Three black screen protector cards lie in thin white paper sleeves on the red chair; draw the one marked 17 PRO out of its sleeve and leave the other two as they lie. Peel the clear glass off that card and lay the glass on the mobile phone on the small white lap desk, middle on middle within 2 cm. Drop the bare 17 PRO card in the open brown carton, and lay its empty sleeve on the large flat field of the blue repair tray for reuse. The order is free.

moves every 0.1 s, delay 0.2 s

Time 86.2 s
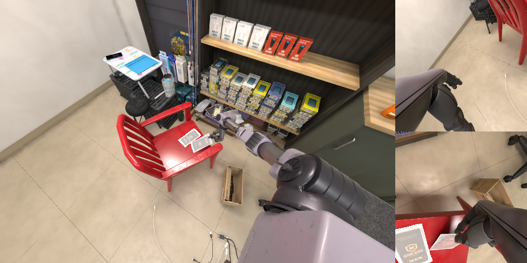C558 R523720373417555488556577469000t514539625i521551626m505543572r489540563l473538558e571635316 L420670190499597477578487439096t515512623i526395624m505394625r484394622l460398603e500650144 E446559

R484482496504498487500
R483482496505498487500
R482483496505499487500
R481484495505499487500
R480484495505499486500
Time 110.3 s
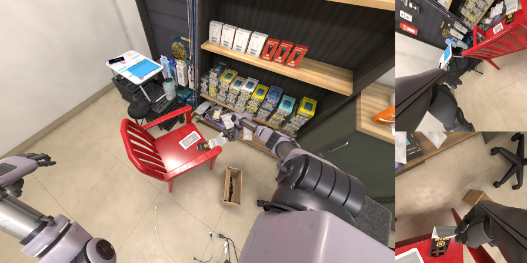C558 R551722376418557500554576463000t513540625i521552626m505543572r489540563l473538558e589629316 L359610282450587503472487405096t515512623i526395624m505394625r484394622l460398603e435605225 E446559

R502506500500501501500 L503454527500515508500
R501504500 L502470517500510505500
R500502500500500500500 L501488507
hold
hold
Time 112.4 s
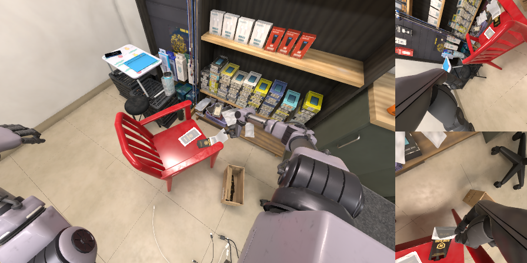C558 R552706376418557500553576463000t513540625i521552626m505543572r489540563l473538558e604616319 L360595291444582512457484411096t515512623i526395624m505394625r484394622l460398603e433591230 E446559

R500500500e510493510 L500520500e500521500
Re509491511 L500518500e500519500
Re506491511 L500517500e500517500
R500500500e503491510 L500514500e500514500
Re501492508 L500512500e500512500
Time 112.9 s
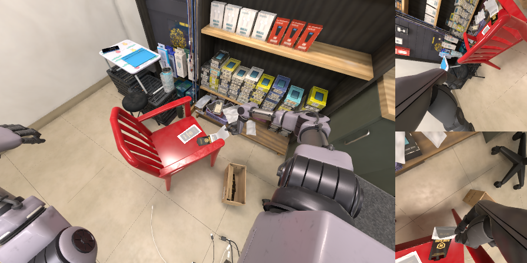C558 R552695376418557500553576463000t513540625i521552626m505543572r489540563l473538558e609601324 L360595291444582512457484411096t515512623i526395624m505394625r484394622l460398603e432590230 E446559

Re500494507 L500509500e500509500
L500506500
hold
hold
hold
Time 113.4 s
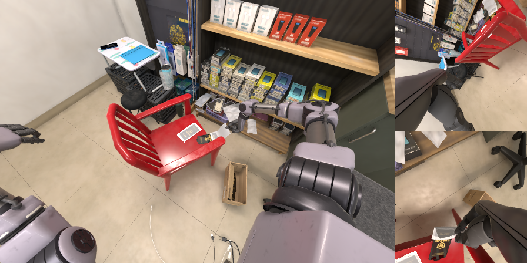C558 R552691376418557500553576463000t513540625i521552626m505543572r489540563l473538558e610594326 L360595291444582512457484411096t515512623i526395624m505394625r484394622l460398603e433590230 E446559

hold
hold
R499501500
R498501500 B500500498
R497500500 B500500497
R496500501500499500500 B501500496
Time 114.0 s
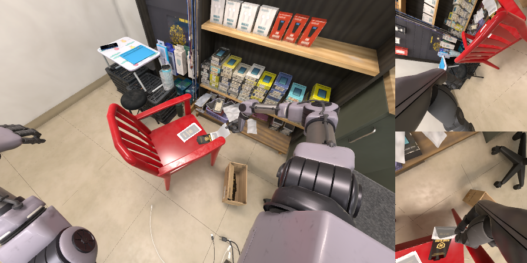C558 R552691376418557500553576463000t513540625i521552626m505543572r489540563l473538558e610595326 L360595291444582512457484411096t515512623i526395624m505394625r484394622l460398603e433590230 E446559

R494500501 B501500495
R492500501500498501500 B501500493
R491500501 B501500492
R491500500500498500500 B501500491
R490500500500498500500 B501500490
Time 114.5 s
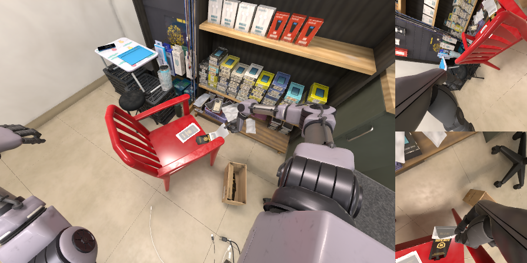C558 R548691376418557498553576464000t513540625i521552626m505543572r489540563l473538558e609599325 L360595291444582512457484411096t515512623i526395624m505394625r484394622l460398603e433590230 E446559

R488500500500498500500 B501500488
R487501501500498500500 B501500487
R485500501500497500500 B502500486
R484500500500497500500 B502500485
R483500500500497500500 B502500485
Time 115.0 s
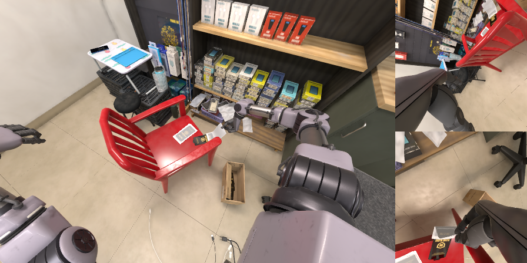C558 R542691376418557494555576466000t513540625i521552626m505543572r489540563l473538558e606606324 L360595291444582512457484411096t515512623i526395624m505394625r484394622l460398603e433590230 E446559

R482500500500497500500 B502500484
R481501500500497500500 B502500482
R480501499500496500500 B502500481
R479500499500496500500 B502500480
R478500499500496500500 B503500479
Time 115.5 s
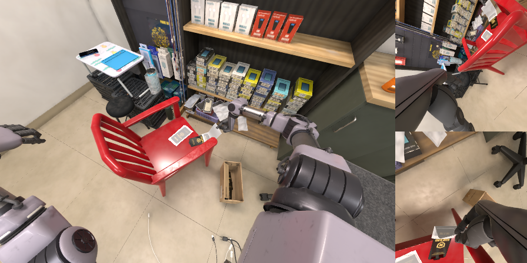C558 R533691376418557489557576469000t513540625i521552626m505543572r489540563l473538558e599616322 L360595291444582512457484411096t515512623i526395624m505394625r484394622l460398603e433590230 E446559

R478500499500496500500 B503500479
R476500498500496500500 B503500478
R476500498501496500500 B502500478
R475501497501495500500 B502500476
R476501496500495500500 B503500476
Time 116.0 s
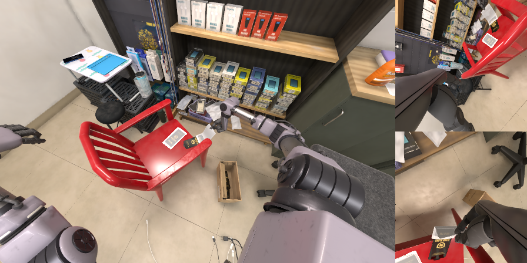C558 R523691375419557484559576473000t513540625i521552626m505543572r489540563l473538558e589625320 L360595291444582512457484411096t515512623i526395624m505394625r484394622l460398603e433590231 E446559

R474500496500495500500 L500500500 B503500475
R473500496500495500500 B503500475
R473500495500495500500 B503500475
R474500494500495500500 B503500474
R473500494500495500500 B503500474
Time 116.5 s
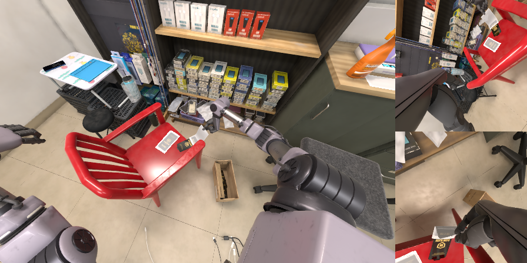C558 R510691373421557477561576479000t513540625i521552626m505543572r489540563l473538558e576632319 L359595291444582512457484411096t515512623i526395624m505394625r484394622l460398603e433590231 E446559

R473500493500495500500 B503500474
R472500492500495500500 B503500474
R473500492500495500500 B503500473
R473500493500495500500 B503500473
R474500492500495500500 B504500473
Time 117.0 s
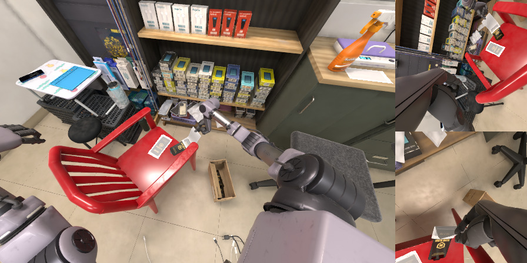C558 R496691369423557470563576484000t513540625i521552626m505543572r489540563l473538558e561636317 L360595291444582512457484411096t515512623i526395624m505394625r484394622l460398603e433590231 E446559

R474500491500495500500 B504499474
R474500491500495500500 B503499474
R474500490500494500500 B503500474
R476500489500495499500 B503500474
R475500488500495500500 B503500475
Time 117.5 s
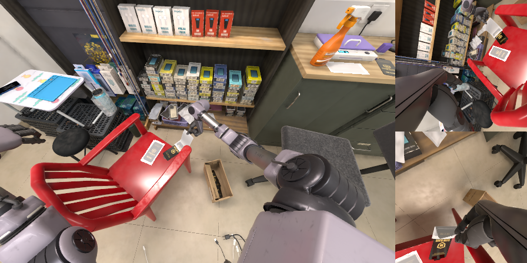C558 R482691363427557462564576491000t513540625i521552626m505543572r489540563l473538558e546637314 L360595291444582512457484411096t515512623i526395624m505394625r484394622l460398603e433590230 E446559

R474500489500495500500 B503500475
R476500489500495500500 B503500475
R477500488500495500500 B503500475
R479500488501495500500 B503500476
R479500488500495500500 B502500477
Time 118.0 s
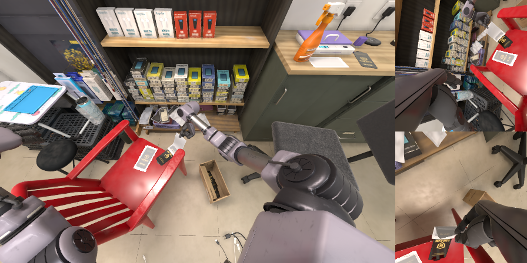C558 R470691358430557456565576496000t513540625i521552626m505543572r489540563l473538558e534636311 L359595291444582512457484411096t515512623i526395624m505394625r484394622l460398603e433590231 E446559

R479500489500496500500 B502500478
R480500489500496500500 B502500478
R481500488500496500500 B503500479
R482500489500496500500 B503500480
R483500490500496500500 B503500481
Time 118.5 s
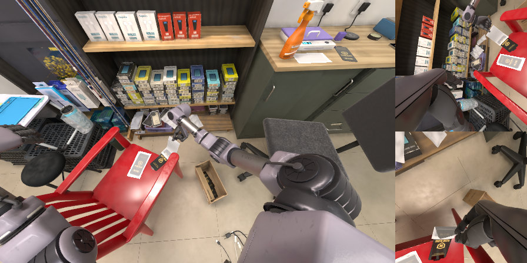C558 R460691352434557451565576501000t513540625i521552626m505543572r489540563l473538558e524634308 L360595291444582512457484411096t515512623i526395624m505394625r484394622l460398603e433590231 E446559

R484500489500496500500 B502500481
R485500489500497500500 B502500482
R487500490500497499500 B502500483
R487500491500497499500 B502500484
R487499493501497500500 B501500486
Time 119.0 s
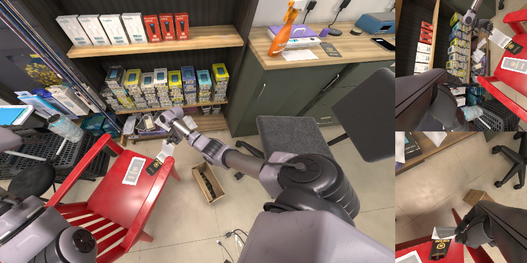C558 R452692346437556446564576505000t513540625i521552626m505543572r489540563l473538558e517632306 L360595291444582512457484411096t515512623i526395624m505394625r484394622l460398603e433590231 E446559

R488500491500497500500 B501500487
R491500491500498500500 B501500488
R492500492500498500500 B502500489
R492500494 B502500490
R492500496500498500500 B501500492
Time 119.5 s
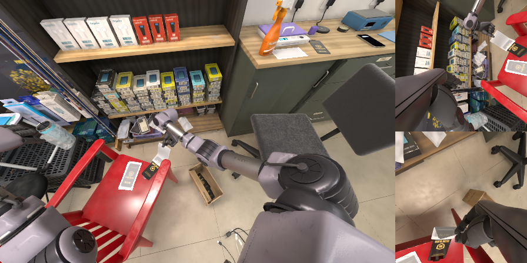C558 R446691341440557444564576509000t513540625i521552626m505543572r489540563l473538558e512630304 L360595291444582512457484411096t515512623i526395624m505394625r484394622l460398603e433590231 E446559

R493500496 B501500493
R496500495 B500500494
R497500496500499500500 B500500495
R498500497 B500500496
R498500499
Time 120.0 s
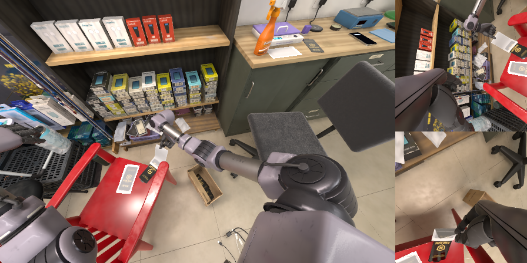C558 R443691339442557442564576510000t513540625i521552626m505543572r489540563l473538558e509628303 L360595291444582512457484411096t515512623i526395624m505394625r484394622l460398603e433590230 E446559

hold
R499500500
hold
hold
hold
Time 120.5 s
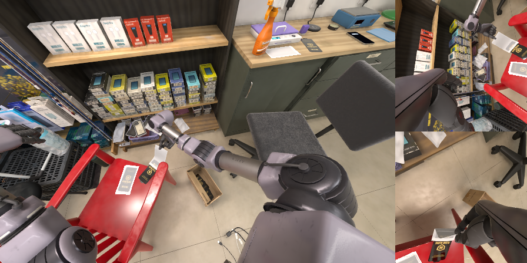C558 R443691338442557442564576511000t513540625i521552626m505543572r489540563l473538558e508628302 L360595291444582512457484411096t515512623i526395624m505394625r484394622l460398603e433590230 E446559

hold
hold
hold
hold
hold
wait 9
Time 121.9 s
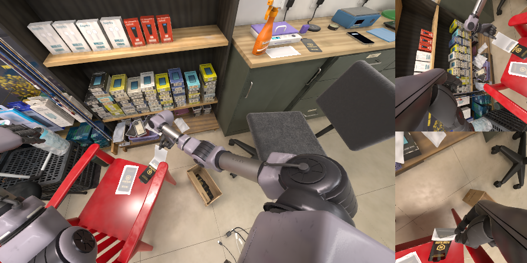C558 R443691338442557442564576511000t513540625i521552626m505543572r489540563l473538558e508628302 L360595291444582512457484411096t515512623i526395624m505394625r484394622l460398603e433590230 E446559

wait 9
E502501
E517502
E545505
E580508
E612511
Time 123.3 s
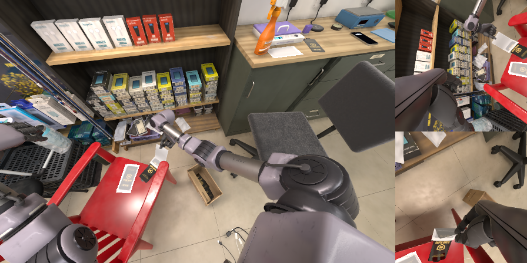C559 R452691343437557447565576505000t513540625i521552626m505543572r489540563l473538558e515628301 L365595304446582517449484416096t515512623i526395624m505394625r484394622l460398603e432590236 E451559

E632512
E638513
E628512
E604510
E568506
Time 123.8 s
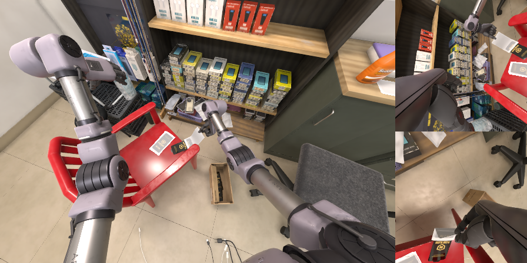C562 R529690351418557497554576464000t513540625i521552626m505543572r489540563l473538558e553627280 L436594373468582547408484464096t515512623i526395624m505394625r484394622l460398603e448589279 E489563

hold
hold
hold
hold
hold
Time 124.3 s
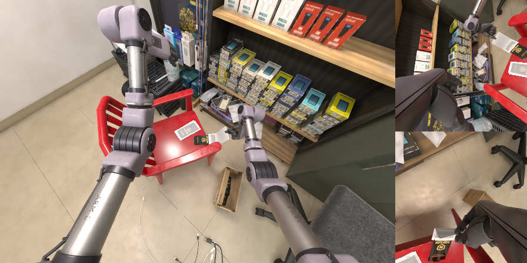C563 R549690345419557511547576455000t513540625i521552626m505543572r489540563l473538558e559627270 L461594382476582552403484481096t515512623i526395624m505394625r484394622l460398603e456589288 E499564

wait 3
L500501500
R500499500e500505499 L500504500e500504500
Re500511498 L500509500e500509500
Re501517497 L500513500e500513500
Re501519498 L500516500e500516500
Re501521498 L500518500e500518500
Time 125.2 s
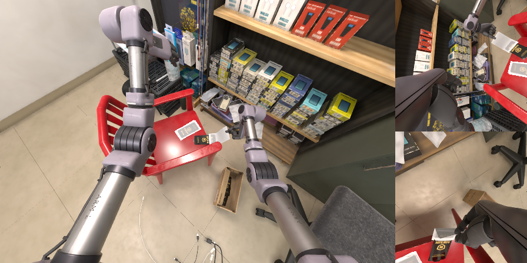C563 R549688344419557511547576455000t513540625i521552626m505543572r489540563l473538558e560628270 L461594383476582552403484481096t515512623i526395624m505394625r484394622l460398603e456589287 E499564

Re501521499 L500519500e500520500
Re501521499 L500519500e500520500
Re501519500 L500518500e500518500
Re501516500 L500516500e500516500
R500500500e501512501 L500512500e500512500
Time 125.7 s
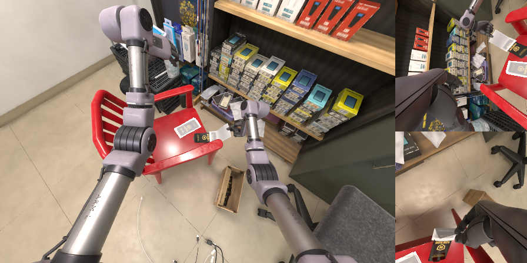C563 R549678345419557512547576455000t513540625i521552626m505543572r489540563l473538558e560629269 L461594383476582552403484481096t515512623i526395624m505394625r484394622l460398603e456590288 E499564

R500501500e500508501 L500509500e500509500
Re500504501
hold
hold
hold
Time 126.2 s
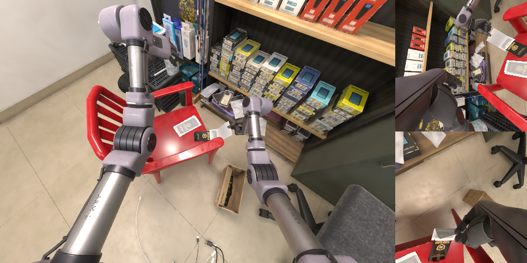C563 R549673344419557511547576455000t513540625i521552626m505543572r489540563l473538558e560628269 L461594382476582552403484481096t515512623i526395624m505394625r484394622l460398603e456588288 E499564

hold
hold
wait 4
L504520497497500499500
L508540493493501499500
L511551490491501498500
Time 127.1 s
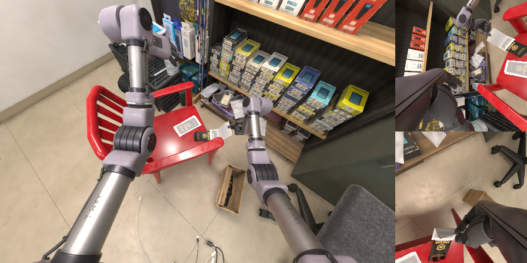C563 R549673345419557511547576455000t513540625i521552626m505543572r489540563l473538558e560628269 L462599382477584550403484482096t515512623i526395624m505394625r484394622l460398603e456590287 E499564

L512550489491501498500
R500500500 L512549488492501498500
L512549487492501498500
L512548486492501498500
L512548484491501498500
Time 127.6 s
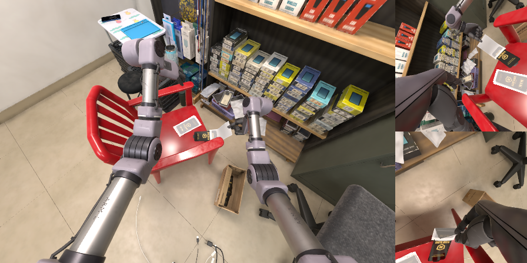C563 R549673344419557511547576455000t513540625i521552626m505543572r489540563l473538558e560628269 L467622376480590538402485485096t515512623i526395624m505394625r484394622l460398603e459601283 E499564

L513548482491501498500
L512546481492501498500
L512547480491501498500
L512546478491501498500
L513544477492501498500
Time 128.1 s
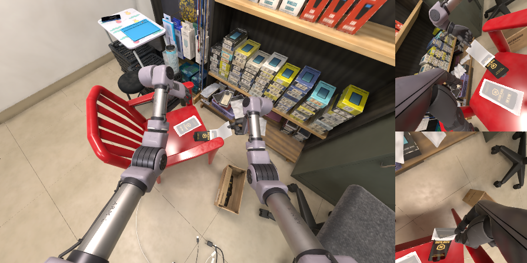C563 R549673344419557511547576455000t513540625i521552626m505543572r489540563l473538558e560628269 L474649365485596523401487490096t515512623i526395624m505394625r484394622l460398603e461611277 E499564

L513546474491501497500
R501501499 L513542474492501497500
R501502500 L513543472491501498500
R501503500 L513541471492501498500
L512539472492500498500
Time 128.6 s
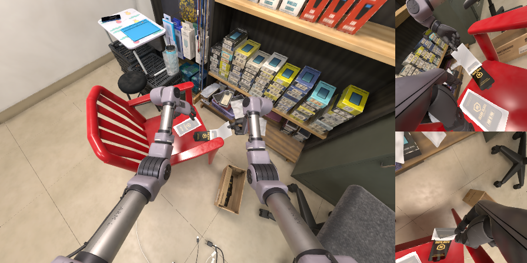C563 R549674345419557511547576455000t513540625i521552626m505543572r489540563l473538558e560628269 L481671352489599508401489493096t515512623i526395624m505394625r484394622l460398603e464620271 E499564

R500502500 L510536476493500498500
R500503500 L507531483495500499500
R500503500 L504527491
R500502501 L501523497499500500500
R501502500 L500521500
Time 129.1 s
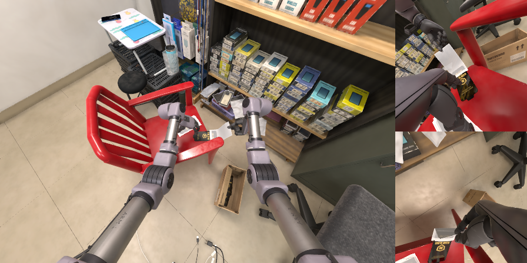C563 R549675345419557511547576455000t513540625i521552626m505543572r489540563l473538558e560628269 L485687342491600500401491494096t515512623i526395624m505394625r484394622l460398603e465625266 E499564

R501502500 L499520501
L500513500
R500501500 L500504500
hold
hold
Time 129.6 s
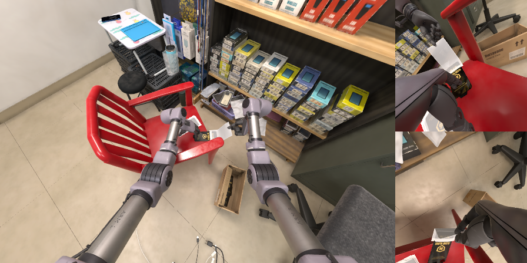C563 R549676345419557511547576455000t513540625i521552626m505543572r489540563l473538558e560628269 L485695342491600499401491494096t515512623i526395624m505394625r484394622l460398603e464624267 E499564

hold
hold
hold
R500499501
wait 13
L500502500501500500500
L500504499502500500500
L500506499503500500500
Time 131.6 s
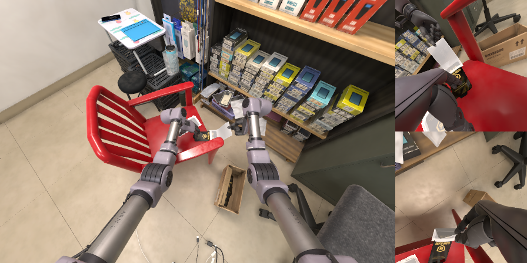C563 R549676345419557511547576455000t513540625i521552626m505543572r489540563l473538558e560628269 L485694342491600499401491494096t515512623i526395624m505394625r484394622l460398603e464624267 E499564

L500506499504500500500
L500506499
L500504499
L500503500
hold
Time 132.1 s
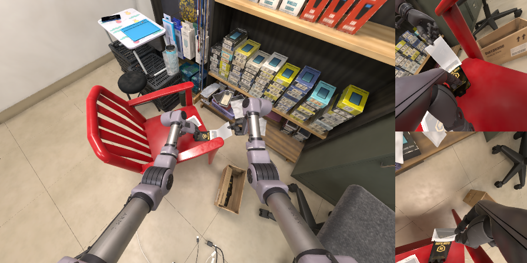C563 R549676345419557511547576455000t513540625i521552626m505543572r489540563l473538558e560628269 L485697342491600504401491494096t515512623i526395624m505394625r484394622l460398603e465626265 E499564

L500501500
L500501500
L500502500
L500502500
L500502500
